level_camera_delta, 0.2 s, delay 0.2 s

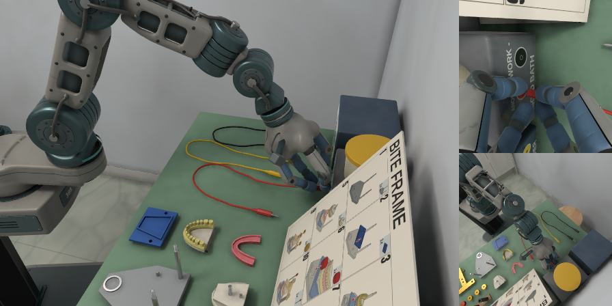R 164 548 599, 49 86 -14, -40 36 84, 22, tips 0 -29 157, 13 0 159, 0 13 159, -18 0 157. Base. Camera 607, -1 62 78, 100 2 0

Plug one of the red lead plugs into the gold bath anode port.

R501500500500500500498t500500500i507500500m500507500r500500500 B500500500
